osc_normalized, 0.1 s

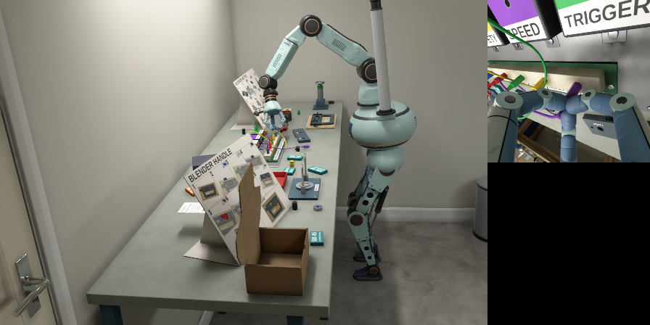R 444 240 920, -18 52 -83, -70 -67 -27, 1, tips 0 -10 133, 4 2 131, -8 5 133. Base. Camera 50 2565 1629, 22 -91 -34, -97 -21 -9

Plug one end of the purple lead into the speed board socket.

[0.000, 0.000, 0.000, 0.000, 0.000, 0.000, 0.77, 0.000, -0.026, 0.007, 0.026, 0.016, 0.009, -0.028, 0.016, 0.011, 0.000, 0.000, 0.000]
